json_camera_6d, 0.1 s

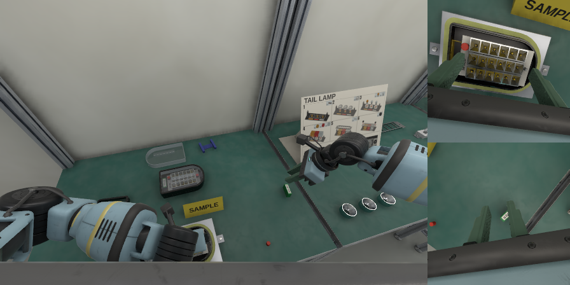R 266 115 628, -38 48 79, 47 -64 61, 27. L -83 288 524, -7 45 89, 97 -18 16, 103. Base. Head 0 46. Camera 650, 0 -70 -72
{"right": {"position": [0.266, 0.115, 0.628], "rotation": [-0.799, -0.602, -0.016, 0.469, -0.638, 0.611], "gripper": 0.027}, "left": {"position": [-0.083, 0.288, 0.524], "rotation": [-0.230, -0.878, 0.420, 0.971, -0.178, 0.161], "gripper": 0.103}, "base": [0.000, 0.000, 0.000], "head": [0.001, 0.802]}

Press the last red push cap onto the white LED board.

{"right": {"position": [0.266, 0.115, 0.629], "rotation": [-0.798, -0.602, -0.015, 0.469, -0.638, 0.611], "gripper": 0.027}, "left": {"position": [-0.053, 0.277, 0.516], "rotation": [-0.102, -0.897, 0.430, 0.995, -0.086, 0.058], "gripper": 0.093}, "base": [0.000, 0.000, 0.000], "head": [0.001, 0.802]}
